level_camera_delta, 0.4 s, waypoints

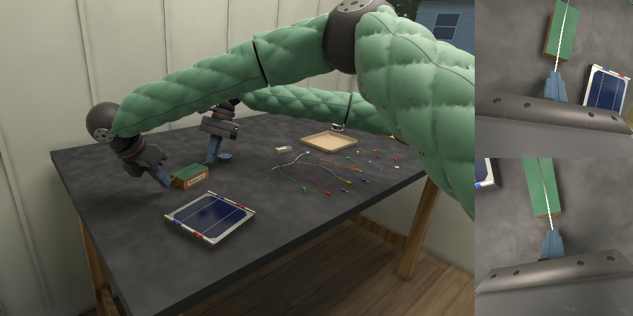R -65 372 832, -24 90 -35, -83 0 56, 0. L -168 373 679, 44 83 34, 81 -21 -55, 0. Camera 412, 2 40 91, 100 -4 0

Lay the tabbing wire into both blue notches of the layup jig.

R501489499 L500489498500500500500
